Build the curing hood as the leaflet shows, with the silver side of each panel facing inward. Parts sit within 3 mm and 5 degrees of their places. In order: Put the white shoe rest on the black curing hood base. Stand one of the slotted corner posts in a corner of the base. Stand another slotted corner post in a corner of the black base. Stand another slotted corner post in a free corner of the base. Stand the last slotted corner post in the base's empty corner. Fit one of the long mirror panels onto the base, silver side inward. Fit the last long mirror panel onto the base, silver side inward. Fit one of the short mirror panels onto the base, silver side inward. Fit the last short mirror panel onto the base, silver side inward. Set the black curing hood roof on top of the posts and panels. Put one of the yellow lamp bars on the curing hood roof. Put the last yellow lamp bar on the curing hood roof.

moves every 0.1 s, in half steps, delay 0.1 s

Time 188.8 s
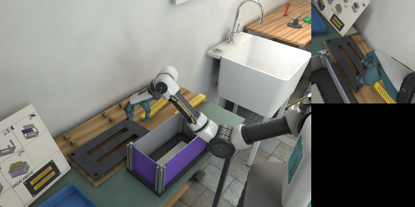C536 R493680469499599490402501520045t515517624i521577625m504577625r487577622l473579610e573674433

R431554487500538500500
R434552489500538500500
R439552489501538498500
R449548488500532500500
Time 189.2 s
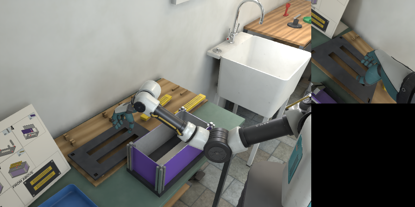C536 R477693466497599489414503551045t515517624i521577625m504577625r487577622l473579610e566670424

R460540493500522500500
R479526497500514500500
R492514498
hold
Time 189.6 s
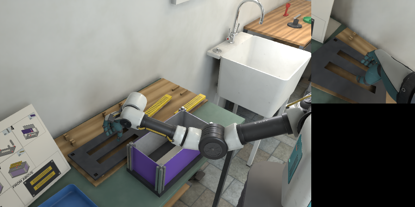C536 R468702465497599489424504565045t515517624i521577625m504577625r487577622l473579610e561663422

R501498498
hold
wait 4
R503496499
hold
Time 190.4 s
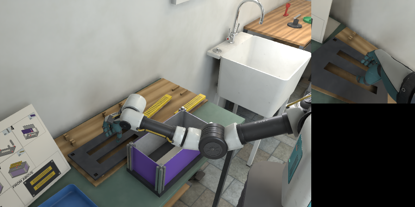C536 R467703465496599490425504566045t515517624i521577625m504577625r487577622l473579610e561663422

hold
hold
R502504497
R502512497
R502522497
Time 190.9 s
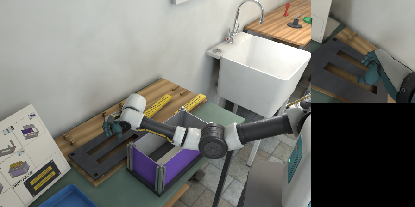C536 R467703465496599490425504566045t515517624i521577625m504577625r487577622l473579610e561663422

R502528497
R502530497
R501526498502502501500
R501518498
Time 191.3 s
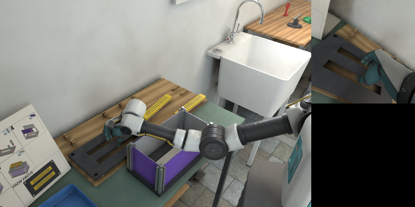C536 R468709465496599490425504566045t515517624i521577625m504577625r487577622l473579610e561664422

R502508497
hold
R502498497
Rm499500500
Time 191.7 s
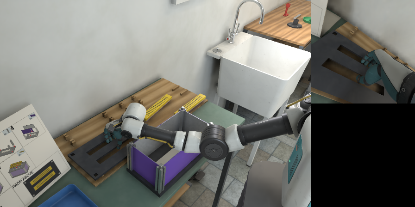C536 R468712465496599490425503566045t515517624i521577625m504577625r487577622l473579610e562665422

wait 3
Rt500505500i500496500m500495500r500495500l500497500
hold
Rt500505500i500496500m500495500r500495500l500497500
Rt500505500i500496500m500495500r500495500l500497500
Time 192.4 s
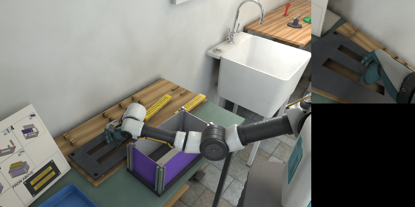C536 R468713465496599490425503566038t515521624i521574625m504573625r487573622l473577610e562665422

Rt500504500i500496500m501500500r500495500l500497500
Rt500499500m500501500r500500499l500497500
Rt501504499i499500500m500498499r500499499l500494500
Rt501513497i499496499m500495499r500498499
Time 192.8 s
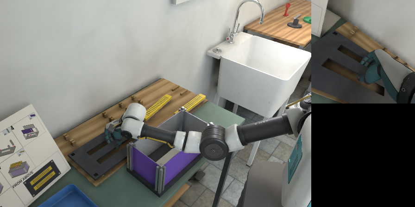C536 R468713465496599490425503566035t515522625i521571625m504572625r487571622l472574610e562665422

Rt502521494i499492498m500493498r500498500
Rt502523494i500490498
R501490498m500493498r501497500
R501484498i500490498
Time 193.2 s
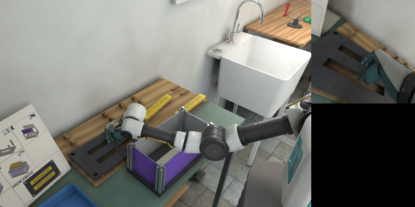C536 R468713465496599490425503566032t515524624i521571625m504571625r487571622l472569610e562665422

R502466501t501520494
R503446502499504502500r500496499
R511424509499508502500
R518408517500512500500
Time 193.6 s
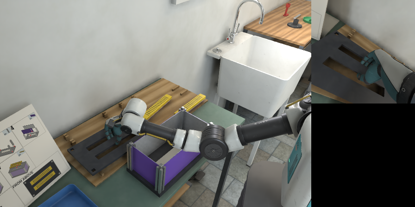C536 R468706466495599490427504568032t516525624i521571625m504571625r488571622l472569610e562665422

R524396526501516498500
R528390531500520500500
R531394534500522500500
R531402537500524500500
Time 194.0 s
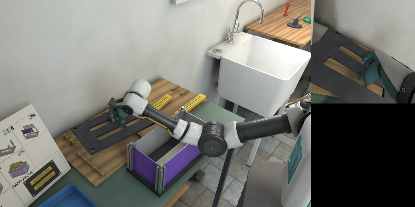C536 R473685472494599490436503577032t516525624i521571625m504571625r487570622l472569610e561662424

R536422542500526500500t499520495m501493498
R543448549500530500500
R549468555499534497500
R551484558501538498500
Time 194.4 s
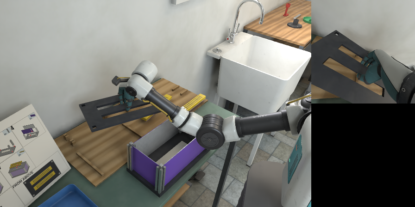C536 R480672481492599491450504587032t516524624i521571625m504571625r487570622l472569610e559658429

R550492557500538500500
R547496554500534500500
R538492541500528500500
R526494527500518500500
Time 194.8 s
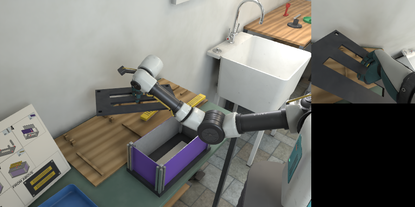C536 R491671495490599493478504597032t516524624i521571625m504571625r487571622l472569610e562659435

R515494514501510498500
Rt498520494
hold
hold
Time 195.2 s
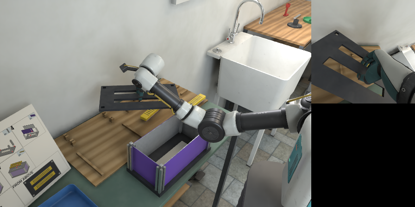C536 R494671498491599494485504599032t516524624i521571625m504571625r487571622l472569610e563659437

hold
hold
B498498503
B494495507
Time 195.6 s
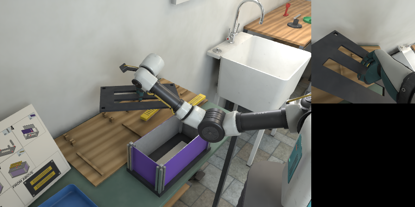C536 R494671498491599494485504599032t514524624i521571625m504571625r487571622l472569610e563659437

B489491513
B484488518
B480484522
B476481527
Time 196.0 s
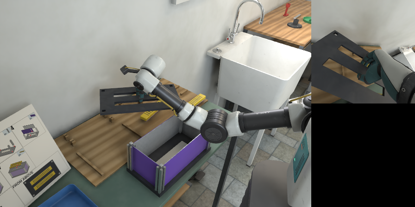C536 R495671494491599494480504598032t514524624i521571625m504571625r487571622l472569610e565659437

R504492498 B473478531
B469475535
B466472539
B464470542
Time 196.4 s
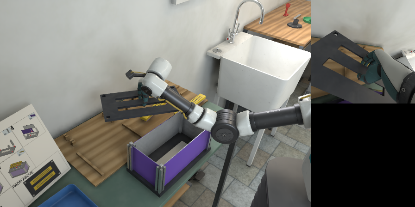C536 R498671487492599493471504596032t514524624i521571625m504571625r487571622l472569610e574659437

B462468544
B460467547
B460466548
B459465548
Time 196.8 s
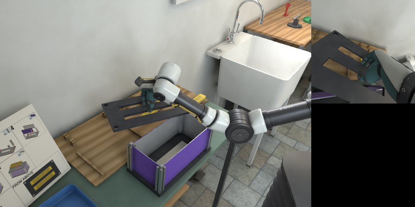C536 R503671478492599492459504591032t514524624i521571625m504571625r487571622l472569610e585659437

B458465548
B459465548
B460466548
B460467547
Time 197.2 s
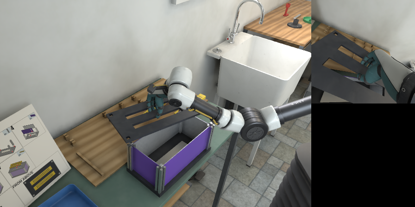C536 R511671467494599491445504583032t514524624i521571625m504571625r487571622l472569610e597659440

B462468544
B465470541
B467472539
B470475535
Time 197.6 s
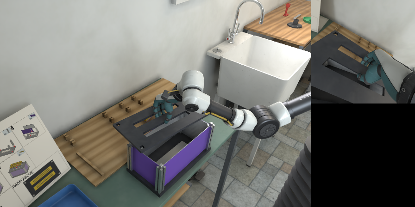C536 R518671460495599490435504576032t514524624i521571625m504571625r487571622l472569610e608659444

B473478531
B476481527
B480484523
B485488518
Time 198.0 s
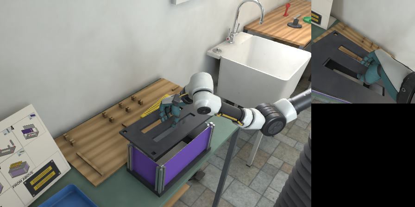C536 R524671454496599490428504569032t514524624i521571625m504571625r487571622l472569610e615658448

B489491513
B494495507
hold
hold
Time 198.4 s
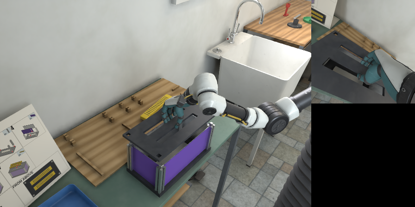C536 R527671453496599490425504566032t514524624i521571625m504571625r487571622l472569610e618658449

hold
hold
hold
R510494499
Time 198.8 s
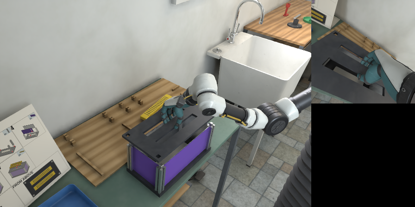C536 R526671452496599490425504567032t514524624i521571625m504571625r487571622l472569610e618659449

R514498496501500503500
R515504495
R515508495
R514510496501500503500
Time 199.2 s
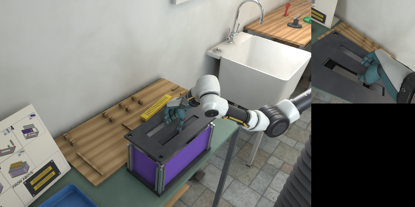C536 R528672452495599490425503566032t514524624i521571625m504571625r487571622l472569610e619661449

R510512499t500520495r500497499
R505508499
R503500499
hold
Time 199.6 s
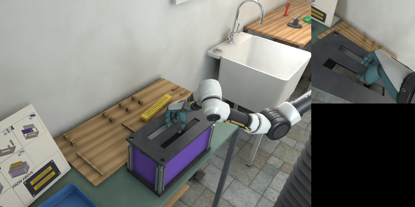C536 R529675452494599490425502566032t514524624i521571625m504571625r487571622l472569610e622664449

hold
hold
hold
hold
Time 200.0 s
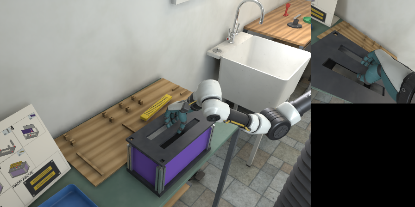C536 R529676452494599490425502566032t514524624i521571625m504571625r487571621l472569610e622664449

R502494497
R502496497
R502500497
R501502498
R501506498
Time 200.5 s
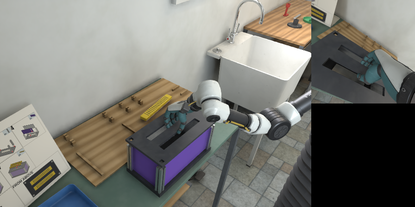C536 R529676452494599490425502567032t514524624i521571625m504571625r487571621l472569610e622665449

R503508499
R504510498
R504508498
R503504499
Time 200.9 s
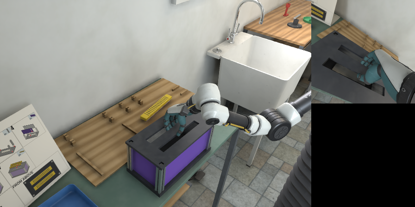C536 R529679452494599490425502567032t514524624i521571625m504571625r487571621l472569610e622666449

R503500499
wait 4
R503498499t500510498i500494499m500496499r500499500
Rt501500500i500499500m500499500r500499500
Rt500498500i500502500m500502500r500502500l500502500
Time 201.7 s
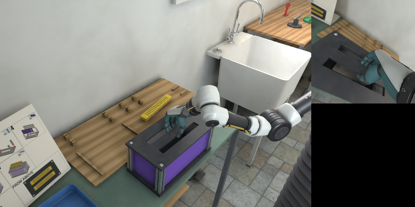C536 R529681452494599490425502567033t515523625i521571625m504571625r487571622l472569610e623666449

Rt500496500i500504500m500504500r500505500l500505500
Rt500493500i500507500m500507500r500507500l500511500
R504496498i500505500m500505500r500505500
Rt500496500i500502500m500503500r500502500
Rt500499500
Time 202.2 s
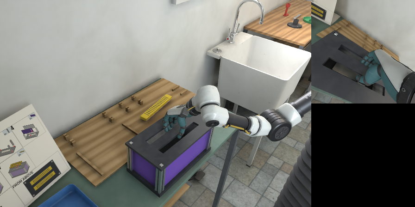C536 R529681451494599490425502567045t515517625i521577625m504576625r487578622l472578610e623666449

Rt500501500i500499500
hold
Rm500501500
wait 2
R503490499t500496500i500503500m500505500r500503500l500503500
R503480499
R503466499
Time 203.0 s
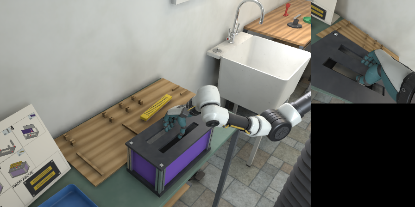C536 R529681451494599490425502567047t515516625i521577625m504578625r487578622l472580610e623666449

R504456505m500501500
R509456519m500499500
R517462538501500498500
R523474563
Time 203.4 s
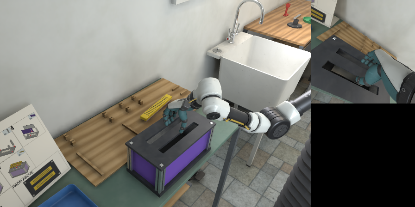C536 R530673453494599490425502567053t515513625i521580625m504582625r487581622l472582610e621664450

R530486583503500499500
R535494595504498498500
R536494600504498498500
R536494600504500498500
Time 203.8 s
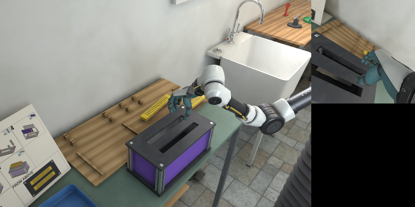C536 R535670470496600492425502566053t515513625i521580625m504581625r487581622l472582610e621668462

R536496600504500498500
R536496600504500498500
R536498600504500498500
R534506597504498498500
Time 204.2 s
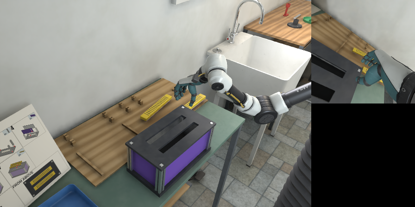C536 R543670493497600494425502566053t515513625i521580625m504581625r487581622l472582610e625672483

R532520591504498498500
R531538586503500499500
R529552580503500499500
R527562576503500499500
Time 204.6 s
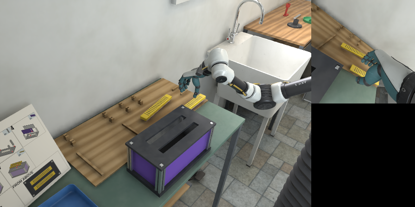C536 R549675513499600497424501565053t515513625i521580625m504581625r487581622l472582610e635672507

R526568574503500499500
R525568571503500499500
R525564568503500499500
R520556556503500499500
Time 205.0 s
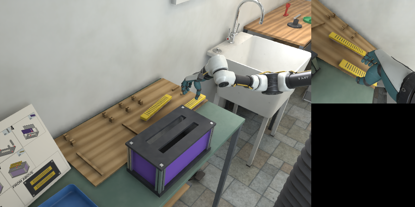C536 R555690530500600499424501565053t515513625i521580625m504581625r487581622l472582610e650667528

R516544540
R508528521
R504514509
R502506501
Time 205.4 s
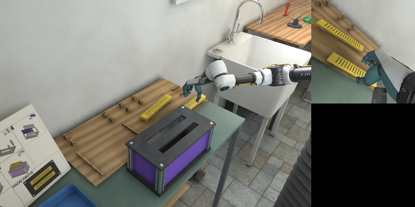C536 R558701539500600500424500565053t515513625i521580625m504581625r487581622l472582610e657662535

hold
hold
hold
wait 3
R500496496
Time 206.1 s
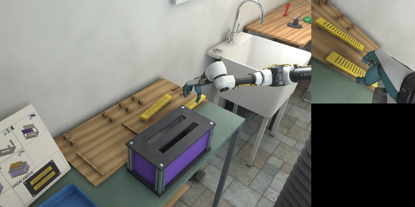C536 R558702540500600500424500565053t515513625i521580625m504581625r487581622l472582610e658663535

hold
hold
hold
R501502498
R501512498
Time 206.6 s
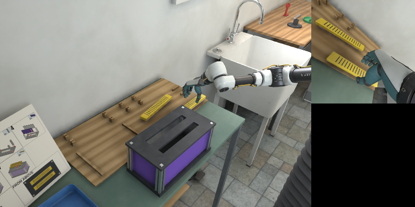C536 R558702539500600500424500565053t515513625i521580625m504581625r487581622l472582610e658663535

R501524498
R501532498
R501532498
R503530499
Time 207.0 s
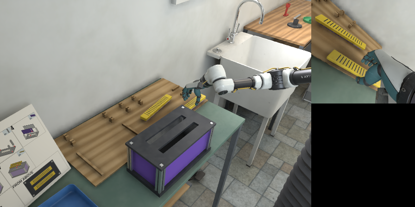C536 R558706539500600500424501565053t515513625i521580625m504581625r487581622l472582610e658667532

R501518498502500501500
R503510499
hold
hold
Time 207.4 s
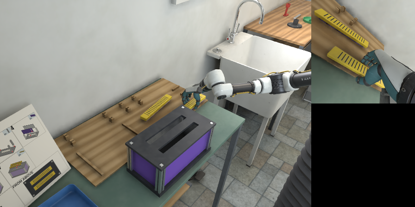C536 R558712540500600500424500565053t515513625i521580625m504581625r487581622l472582610e658670530

hold
Rt500505500i500495500m500495500r501495500l500497500
hold
Rt500505500i500495500m500495500r500495500
Rt500505500i500495500m500495500r500495500l500497500
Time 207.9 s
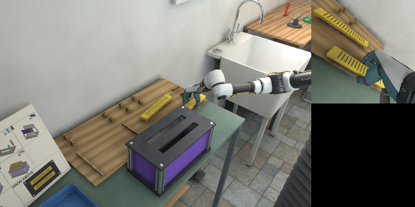C536 R558712540500600500424500565048t515515625i521578625m504578625r487578622l472581610e658670530

Rt500504500i500495500m500495500r500495500l500497500
Rt500505500i500495500m500495500r500495500
Rt500505500i500495500m500495500r500495500l500497500
Rt500500499i500500499m500495500r500495500l500497500
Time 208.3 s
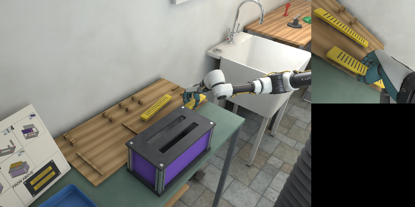C536 R558712540500600500424500565037t515520625i521571626m504572625r488572622l472577610e658670530

Rt500506499i500498500m500499500r500499500l500491500
Rt501512497i500495499m500499499r500499500
Rt501518496i500492499m500499499r500498499
hold
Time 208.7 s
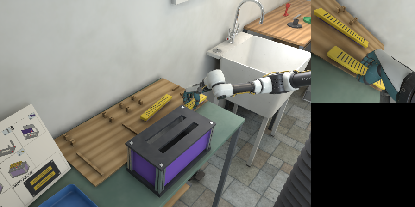C536 R558712540500600500424500565035t515521625i521570626m504570626r487570622l472569610e658670530

R501492498t500515497i500491498m500496499l500499500
R502484497r500498499
R501472498
R501462498
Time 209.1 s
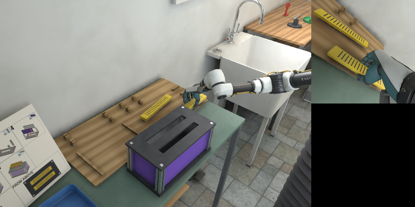C536 R558711539500600500424500565034t516522624i521570626m504570625r487570622l472567610e658670530

R502460497
R501466498
R501478498
hold
